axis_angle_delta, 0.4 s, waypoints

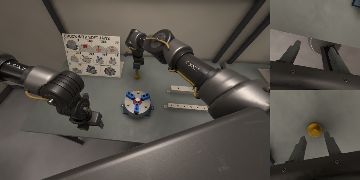R 685 -215 895, 1 0 -100, 92 -39 1, 44. L 333 121 973, 0 0 -100, -38 -92 0, 69. Base. Head -17 56. Camera 119 -20 1509, 54 -17 -82, -30 -96 0

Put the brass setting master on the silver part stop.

right position: 0.0 -0.1 0.1
left position: 0.0 0.0 0.0
base: 0.0 0.0 0.0
